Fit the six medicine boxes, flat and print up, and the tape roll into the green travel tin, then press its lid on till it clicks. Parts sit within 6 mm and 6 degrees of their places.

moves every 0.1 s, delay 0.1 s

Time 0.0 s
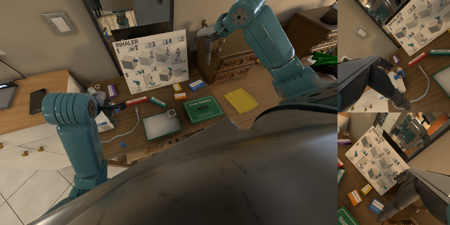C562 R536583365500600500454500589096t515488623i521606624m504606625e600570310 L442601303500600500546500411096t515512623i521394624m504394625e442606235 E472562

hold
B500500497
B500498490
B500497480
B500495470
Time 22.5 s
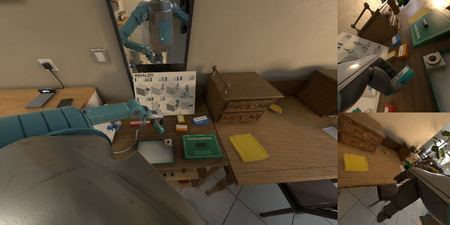C548 R637588243500600500567500574096t515488623i521606624m504606625e607575163 L484644354500600500414500449024t516473624i521434625m504434625e401577309 E542548

L493491488500533500500e500464521
L492495487500533500500e502485510
L492498487500534500500
L493500487499534500500
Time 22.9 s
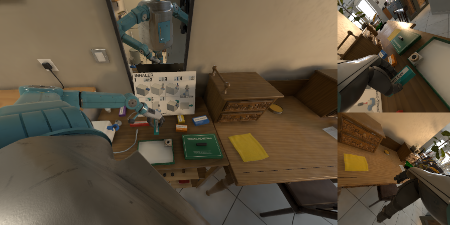C548 R637588243500600500567500574096t515488623i521606624m504606625e607575163 L481640350500600501401500488024t516473624i522434625m505434625e401562318 E542548

L493500486499534500500
L493500486500533500500
L493500486500533500500
L493500487500533500500
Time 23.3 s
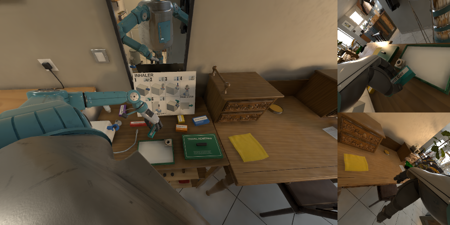C548 R637588243500600500567500574096t515488623i521606624m504606625e607575163 L478640344500600500409500542024t516473624i522434625m505434625e403567318 E542548

L493500487500534500500
L492501486500534500500
L492500485500533501500
L491500483500533501500
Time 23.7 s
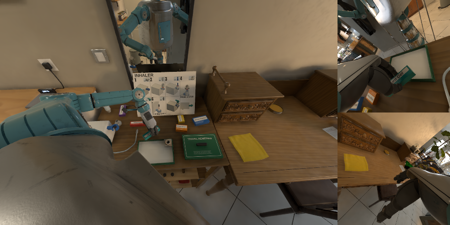C548 R637588243500600500567500574096t515488623i521606624m504606625e607575163 L474640338501600500440501580024t516473624i522434625m505434625e408571321 E542548

L491501483500532500500
L492503485500528500500
L493506487500522501500
L496510492500514501500
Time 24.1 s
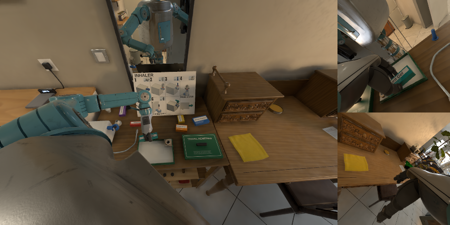C548 R637588243500600500567500574096t515488623i521606624m504606625e607575163 L471641331501600500481500598024t516473624i522434625m505434625e412574322 E542548

L499512497500507500500
L500509499
L500505500
L500503500
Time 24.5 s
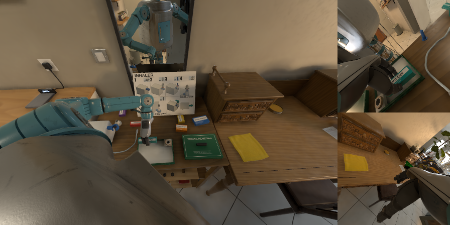C548 R637588243500600500567500574096t515488623i521606624m504606625e607575163 L470645329500600500495500600024t516473624i522434625m505434625e414577322 E542548

hold
L500500500
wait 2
L499503500500501500500
L499506500500502500500
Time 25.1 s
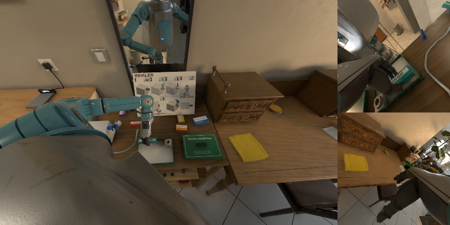C548 R637588243500600500567500574096t515488623i521606624m504606625e607575163 L470645329500600500494500600024t516473624i522434625m505434625e414577322 E542548

L499507500
L500507500
L500507500
L500507500
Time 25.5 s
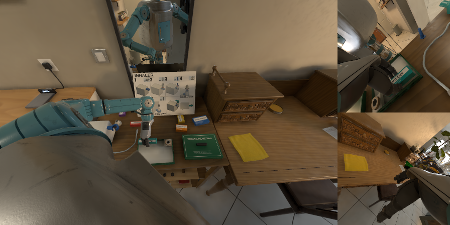C548 R637588243500600500567500574096t515488623i521606624m504606625e607575163 L469648329500600500496500600024t516473624i522434625m505434625e414579321 E542548

L500507500t502484496
L500506500
L498504502
L496502503
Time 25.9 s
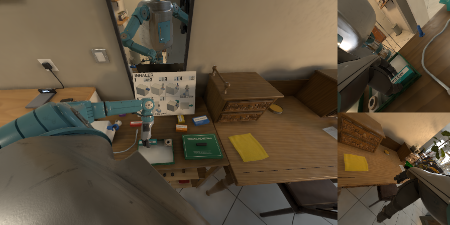C548 R637588243500600500567500574096t515488623i521606624m504606625e607575163 L469651329500600500496500600024t516473624i522434625m505434625e415580321 E542548

hold
hold
hold
L499501501t501492498i499505499m500503499
L499502501t500501500i500501500m500501500
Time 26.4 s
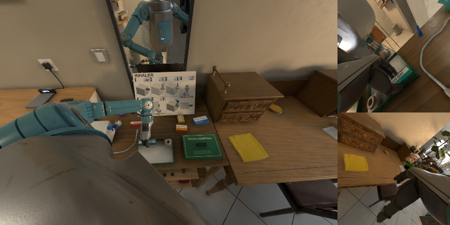C548 R637588243500600500567500574096t515488623i521606624m504606625e607575163 L468651330500600500496500600024t516473624i522434625m505434625e415580321 E542548

L500501501i500499500m500499500
L500498501t500502500i500499500m500498500
L500491501t500502500i500498500m500498500
L501484502t500503500i500498500m500498500
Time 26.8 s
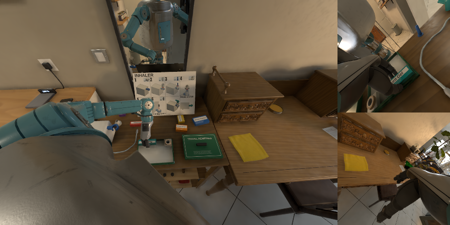C548 R637588243500600500567500574096t515488623i521606624m504606625e607575163 L468651330500600500496500600027t516475625i521432626m504432626e415580321 E542548

L510482508500496500500t500507500i500492500m500492500
L521483517500490500500t500512500i500487500m500487500
L530490525500481500500t499514500i500486500m500486500
L535496529500474500500
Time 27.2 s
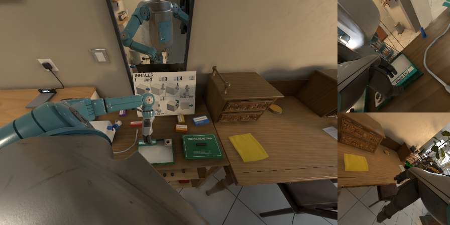C548 R637588243500600500567500574096t515488623i521606624m504606625e607575163 L472645334500600500489500599042t516481625i521425626m504425626e417579323 E542548

L535499529500470500500
L533499528500468500500
L531499526501467500500
L530499525501467500500
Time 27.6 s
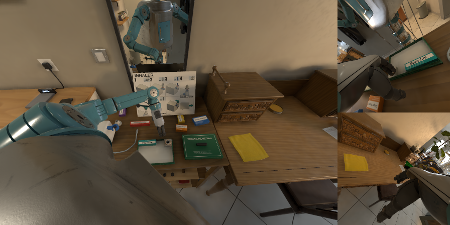C548 R637588243500600500567500574096t515488623i521606624m504606625e607575163 L487643346500600500450500587061t515491625i521416626m504416626e425584325 E542548

L529499525501467499500
L529500525500468499500
L529499525500468499500
L530499526501467500500
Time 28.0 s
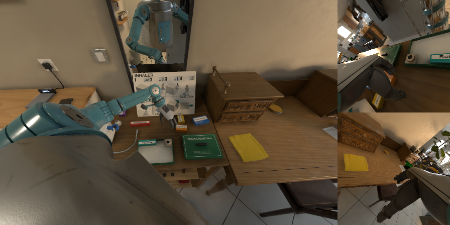C548 R637588243500600500567500574096t515488623i521606624m504606625e607575163 L499643356500600500416500554061t515491625i521415626m504416626e430587325 E542548

L532499527501468500500
L534499528501469500500
L532500527501474500500
L529500524501480499500
